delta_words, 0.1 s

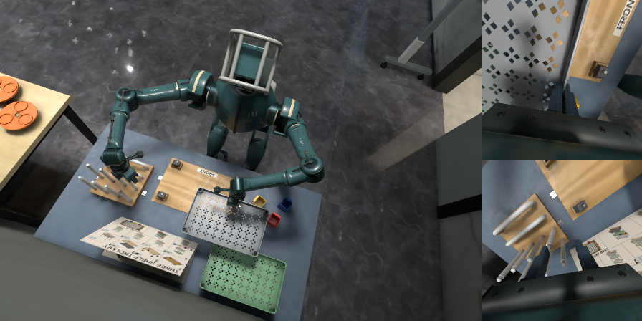R -384 1069 382, 0 100 0, 77 0 -64, 50. L 86 1155 315, 0 100 1, 30 -1 95, 4. Base. Camera 1949, 9 91 41, 99 -10 0

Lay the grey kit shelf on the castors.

R right 0 L left 35 down 4 away 50 tipaway 0 close 4
